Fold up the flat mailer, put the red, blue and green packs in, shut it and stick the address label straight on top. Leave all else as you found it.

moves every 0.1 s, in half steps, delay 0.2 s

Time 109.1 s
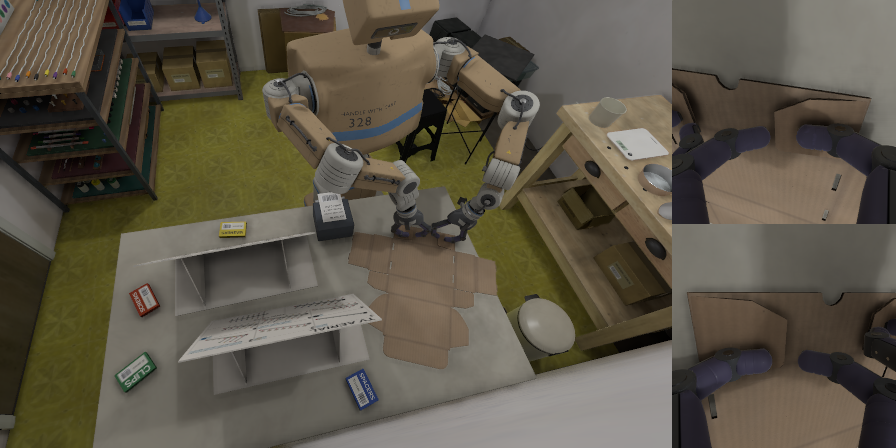C559 R574739387533594494593466485019t500483629i500518631e505645378 L598740385467594487594531488019t500517629i500482631e634651442

R467500511500460498500 L471502538502474502500t500503503
R461498513500466498500 L467502536502476502500
R463498515500474500500t500497502 L470498530500480502500t500501501
R464498519500478500500 L470498530500482500500t500499499
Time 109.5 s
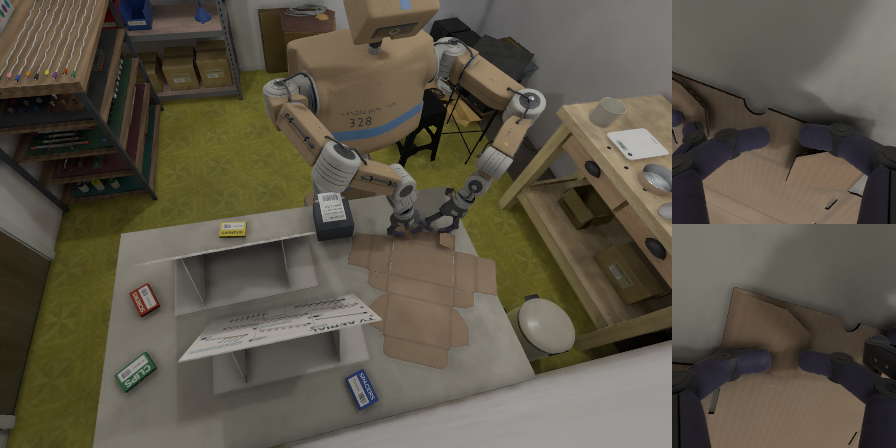C559 R568740389532595505594467514020t500481630i500518631e501642376 L592740393470593480594532509021t500520631i500482631e642654449

R464498519500480500500 L470496530500484500500
R465498517500482500500t500499500 L468496530500486500500
R467498517500484500500t500501499 L466498529500486500500
R467498515500486500500t500502499e484490495 L468498526500486500500
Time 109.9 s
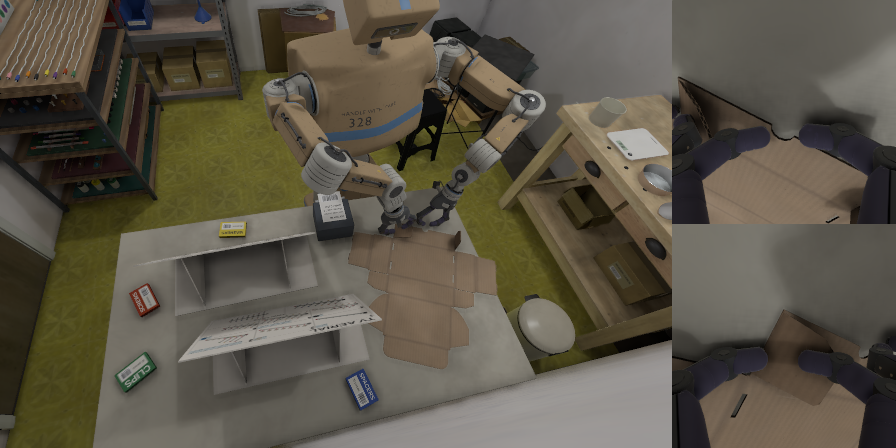C559 R561740393531595509590468528022t500479631i500518631e496641374 L586740399473593477592532521020t500519630i500482631e642656450

R467498517502488500500 L468498526500488500500
R471498516502490500500 L466498525500490500500
R475496514500490500500 L466498523500490500500
R485488509 L472496520502492500500
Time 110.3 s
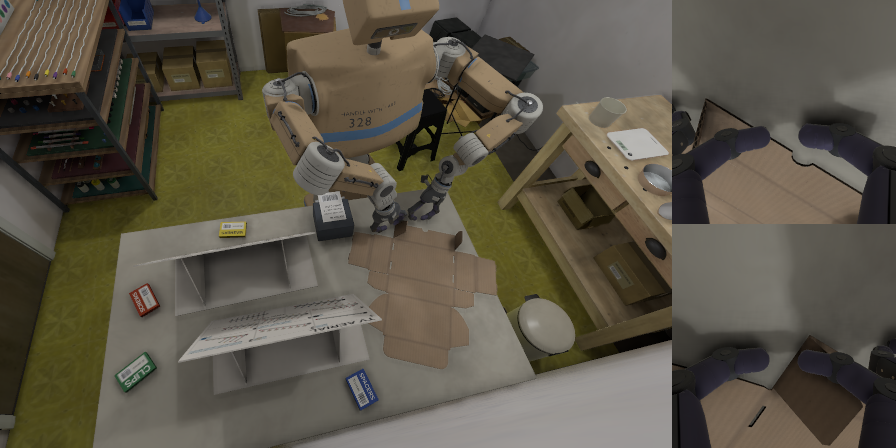C559 R555740396530594512588467535020t500481630i500518631e493640373 L580740404475593474590532529020t500519630i500482631e641657449

R494478504 L479494516502494500500
R496462502 L489480509
R496448500 L498462506
R488444497 L504448504
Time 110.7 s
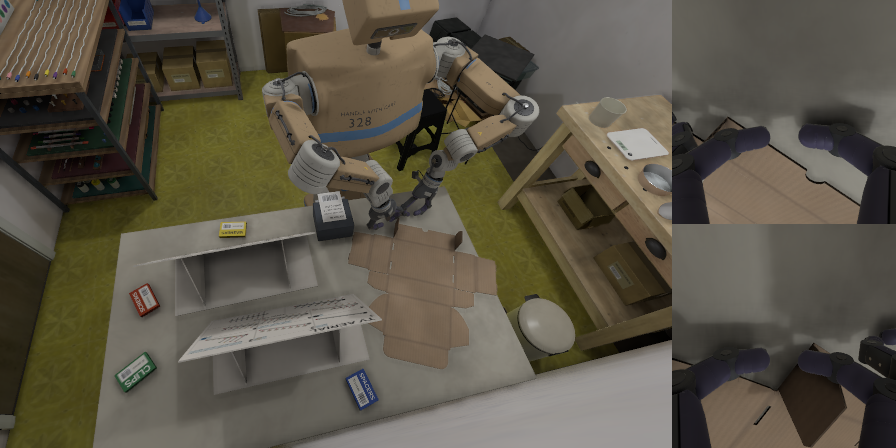C559 R552735398530594513586467538020t500481630i500518631e490636372 L574738408477594474589532534020t500519630i500482631e638657446

R480448494 L508442507
R473454488e468464501 L519444510500500500500
R472462478500500502500 L529450510
R478476454498500506500 L544462499502500498500
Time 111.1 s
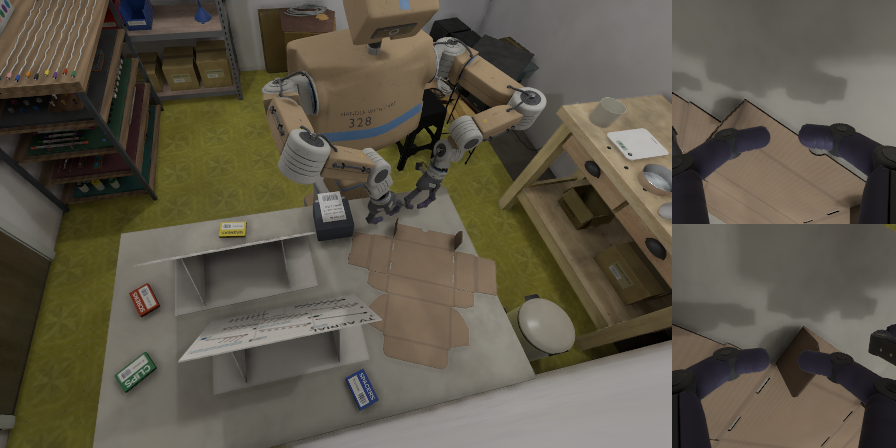C559 R548725396530594513586467538020t500481630i500518631e483628372 L577727409477593473589532534020t500519630i500482631e641649448

R485494431495500510500 L556478482506500494500
R493504413495500514500 L568494457513498493500
R497508406495500514500 L575504440515498491500
R499508406493500513500 L577508434515500489500
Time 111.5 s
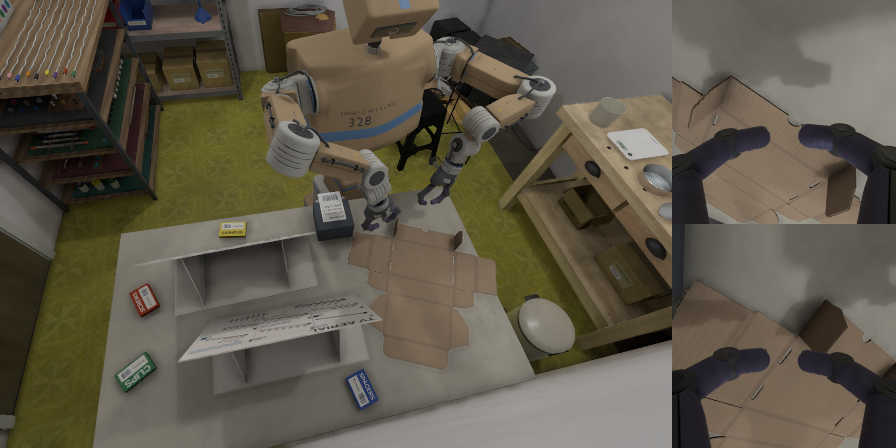C559 R545722382524597511588474539020t500481630i500518631e480625372 L589722405479595478589528536020t500519630i500482631e644645451

R495508405493500513500 L579510434515500487500
R497508409493500513500e540530503 L577510436515498487500
R497508411491500513500e546538504 L573510438515498489500e424484448
R497506430493500510500e546534508 L560508447511498491500e416486449
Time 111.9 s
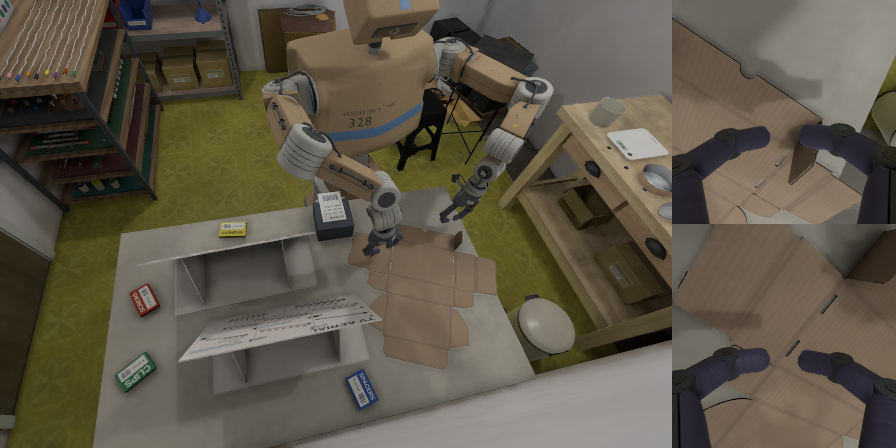C559 R544725363515599508590483540020t500481630i500518631e485627373 L604725392486598489591518538020t500519630i500482631e640643447

R498504450495500508500e541528509 L545500459507498490500
R498500476e528522506 L524498480
Re512510503 L506498496
hold
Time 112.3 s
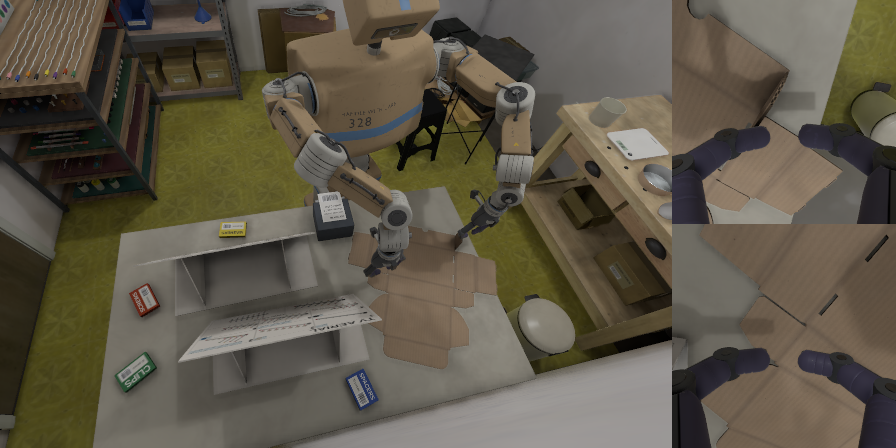C559 R544726348508600505591491541020t500481630i500518631e494634374 L617726381491600497591509541020t500519630i500482631e624641437

R500498504498500500500
hold
R500498506t500498500i500502500 L498498504500502500500t500502500i500498500
R504496520500508500500 L496496504498508498500
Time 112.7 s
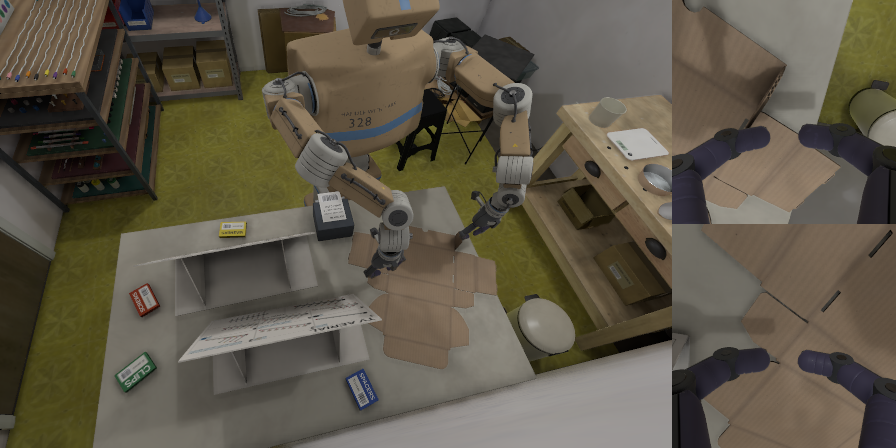C559 R544726348508600504591491541020t500481630i500518631e494635374 L617726381492600497591509541020t500519630i500482631e623641436

R511494541500518502500 L492496505496516496500
R521494570500528504500 L488494505494528496500
R531494593500536506500 L484492503494538496500
R532492599500540506500 L484492503494542494500
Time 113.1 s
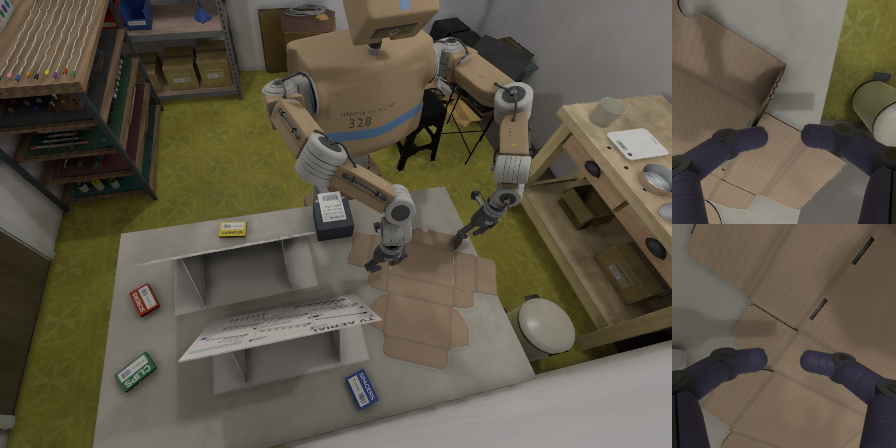C559 R547726356507600503595492529024t500479630i500520631e494634374 L615726380494600495596507529024t500521630i500480631e623640437

R534492601500542506500 L482492501493544491500
R534492601500542506500e552502528 L482492501492544493500
R533496597500540506500 L484496503494540494500
R528506582500534504500 L488508503494530496500
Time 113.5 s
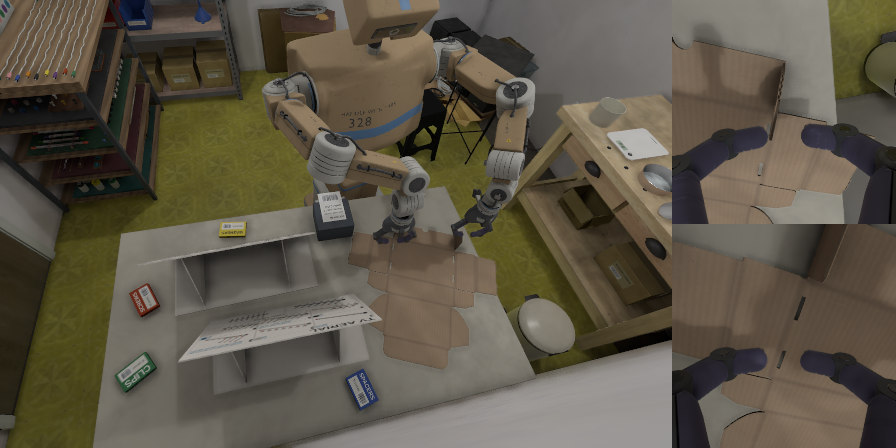C559 R554725377503600500600497499024t500479630i500520631e502634378 L612725380497600492600503496024t500521630i500480631e623637437

R519518562502526504500 L490522501496520498500
R510532531502514502500 L494534502498510498500
R501542510 L496540502
R496536502 L498532502
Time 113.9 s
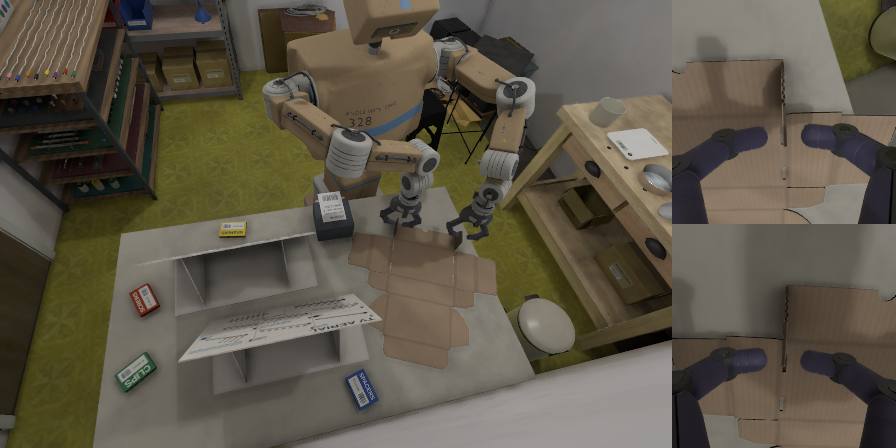C559 R559728390500600500598500480024t500479630i500520631e509637382 L610728380498599490598500480024t500521630i500480631e623638437

R496524502 L498522504
R498512502 L498508504
R498502502
hold
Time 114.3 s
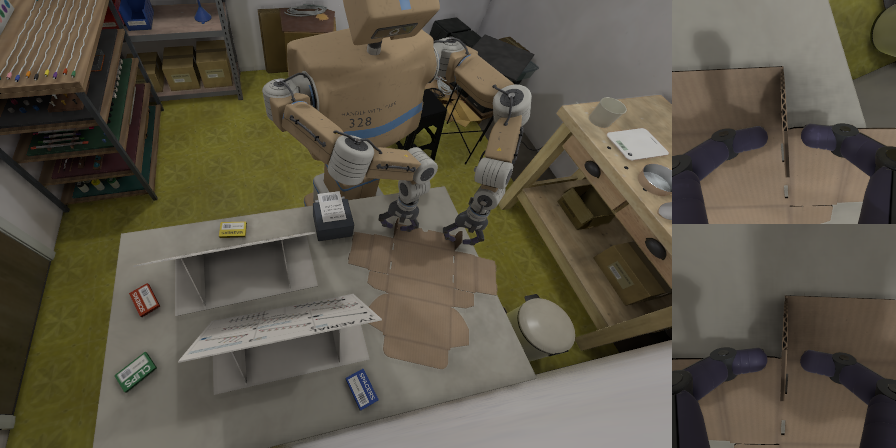C559 R559735391500600500598500479024t500479630i500520631e511642383 L610735380498599490598500479024t500521630i500480631e623643436

L498498502
hold
Rt500506500i500495500 Lt500494500i500505500
hold
Ri500495500 Lt500494500i500505500
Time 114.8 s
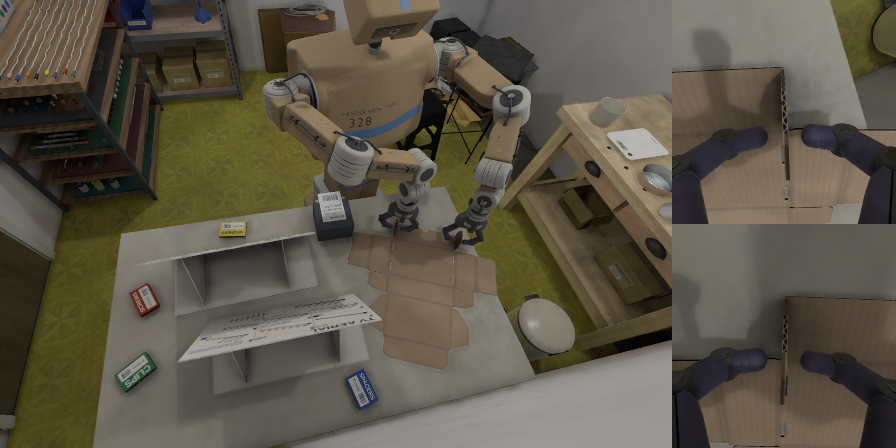C559 R559735391500600500598500479024t500480630i500520631e511643383 L610736380498599490598500479024t500521630i500480631e623643436

Rt500503500i500494500 Lt500497500i500505500
Rt500502500i500495500 Lt500498500i500505500
Rt500503500i500494500 Lt500498500i500505500
Rt500503500i500494500 Lt500497500i500505500
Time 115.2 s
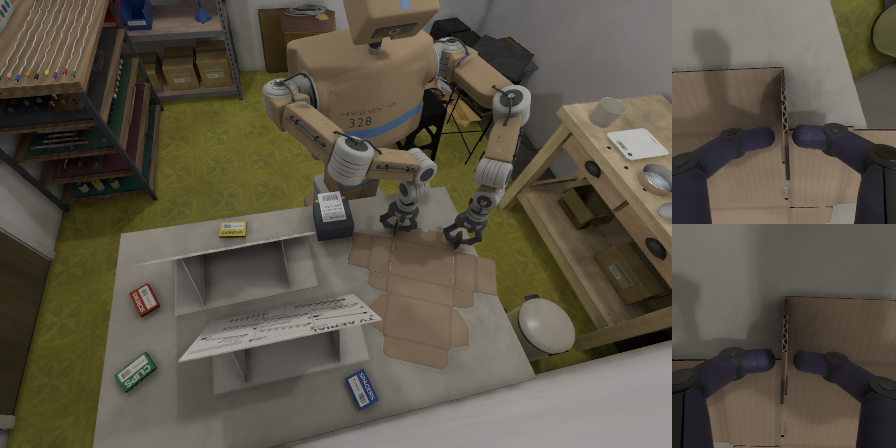C559 R559735391500600500598500479010t500486630i500513631e511643383 L610736380498599489598500479010t500514630i500487631e623643436

Rt500504500i500494500 Lt500496500i500505500
Rt500504500i500495500 Lt500496500i500505500
Rt500504499 Lt500496500i500505500
Rt500501498i500496497 Lt500499498i500503498
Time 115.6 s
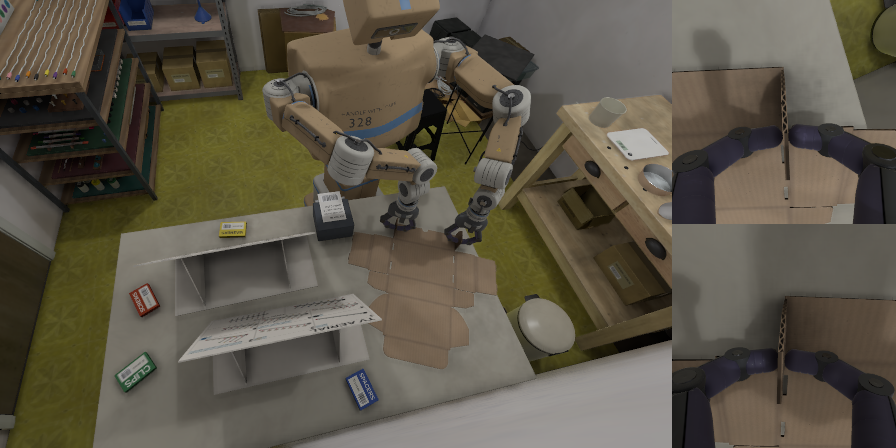C559 R559735391500600500598500479000t500490631i500507631e511643383 L610736380498599489598500479001t500510631i500492631e623643436

Rt500504496i500491493 Lt500496496i500508494
Rt500507494i500485489 Lt500493494i500513491
Rt500508494 Lt500491494i500513491
Rt500509495 Li500514492
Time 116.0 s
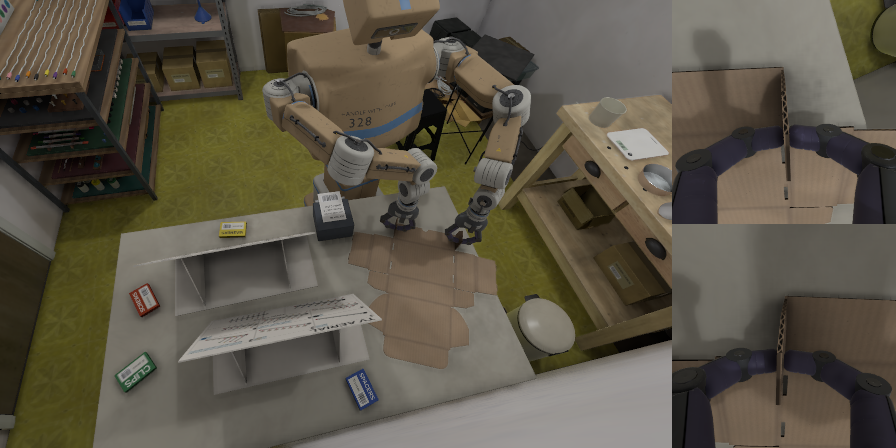C559 R559735391500600500598500479000t500490629i500506630e511643383 L610736380498599489598500479000t500509629i500494630e623643436

Rt500508495
Lt500492495
Li500514491
hold
L500496504
R500496502500498500500 L503496510500496500500
R500496502500494500500 L507496517500492500500
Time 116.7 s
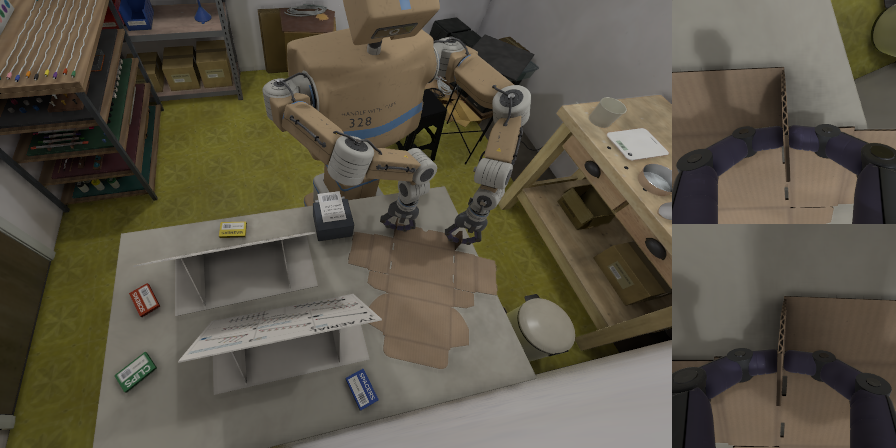C559 R559735391500600500598500479000t500491629i500506630e511643383 L610736380498599490598500479000t500509629i500494630e623643436

R500496502500490500500 L506496527500486500500
R500496502500484500500 L503496536500482500500
R494496500500480500500 L495496544500478500500
R488496499500478500500 L486496545500474498500
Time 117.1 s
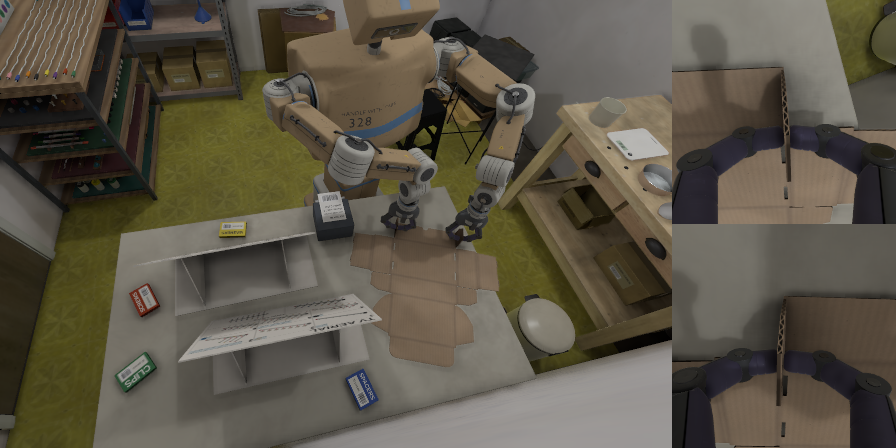C559 R560735391500600500599500484000t500491629i500506630e511643383 L611735383498599489599500485000t500509629i500494630e626642438

R484496499500478500500 L478496544500474500500e515496511
R480498496500478500500e490488495 L474498544502474500500
R476498498500478500500e490488495 L470498544502476500500
R474496500500478500500 L469496540500480500500
